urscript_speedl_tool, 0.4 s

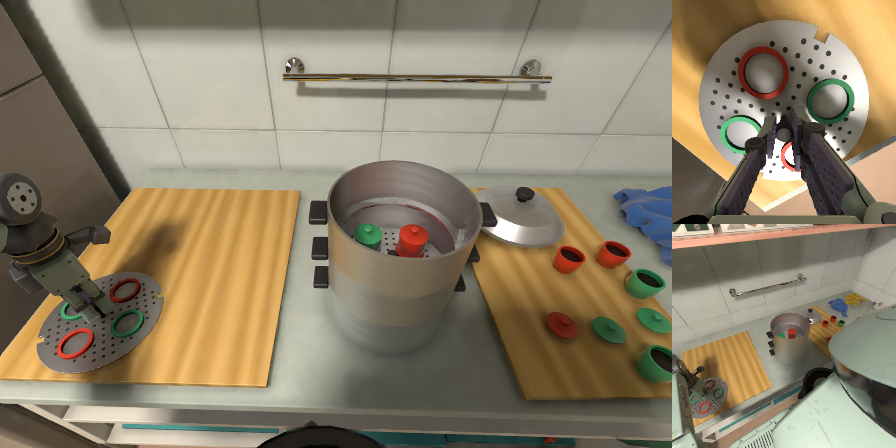R -438 507 318, 0 100 0, 77 0 -64, 16. Base. Camera 559, 0 69 72, 100 0 0

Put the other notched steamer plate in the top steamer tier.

speedl(in_tool([0.006, 0.008, -0.043, 0.00, 0.00, 0.00]), a=5)
rq_move(255)
set_base([0.000, 0.000, 0.000])
